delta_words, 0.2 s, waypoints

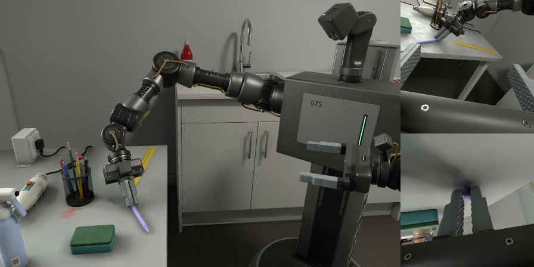R -192 508 730, 35 71 -62, 87 0 49, 11. L 252 302 601, -90 7 43, 41 -21 89, 110. Camera 528, 1 37 93, 100 -2 0

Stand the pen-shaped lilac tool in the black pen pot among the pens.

R right 0 close 11 L right 0
